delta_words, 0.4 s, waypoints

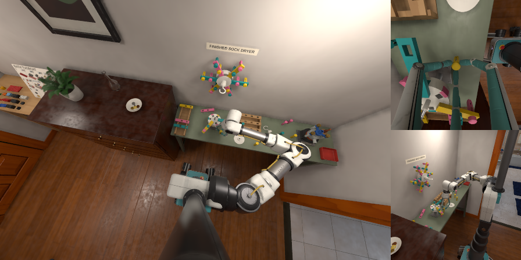R 205 991 374, -8 99 7, -68 0 -73, 23, tips 0 -17 200, 16 9 200, -16 9 200. Base. Camera 1853, 0 93 36, 100 0 0

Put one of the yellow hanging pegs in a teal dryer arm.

R down 2 close 20t500517495i481489493m519489493 B500500500
